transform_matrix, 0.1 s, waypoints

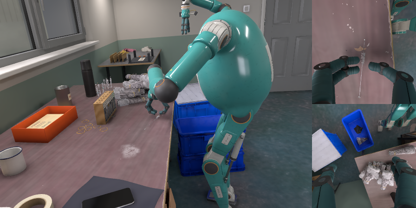R 298 -451 1141, 0 0 -100, 0 100 0, 126, tips 0 -75 146, 12 74 147, -12 74 147. L 326 208 774, 1 -1 -100, -100 7 -1, 18, tips 0 18 129, 12 -17 131, -12 -16 130. Base. Camera -89 1319 1273, 33 -88 -35, -94 -32 -8
right matrix: -1.000 0.000 -0.002 0.298 0.000 1.000 -0.002 -0.451 0.002 -0.002 -1.000 1.141; gripper: 0.126; thumb: 0.000 -0.075 0.146; index: 0.012 0.074 0.147; middle: -0.012 0.074 0.147
left matrix: -0.075 -0.997 0.012 0.326 -0.997 0.075 -0.006 0.208 0.005 -0.013 -1.000 0.774; gripper: 0.018; thumb: 0.000 0.018 0.129; index: 0.012 -0.017 0.131; middle: -0.012 -0.016 0.130
base: 0.000 0.000 0.000

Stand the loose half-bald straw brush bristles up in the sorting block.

right matrix: -1.000 0.001 0.001 0.298 0.001 1.000 0.000 -0.451 -0.001 0.000 -1.000 1.141
left matrix: -0.045 -0.999 0.014 0.327 -0.999 0.045 -0.006 0.207 0.005 -0.014 -1.000 0.763; gripper: 0.017; thumb: 0.000 0.017 0.129; index: 0.012 -0.016 0.131; middle: -0.012 -0.017 0.130
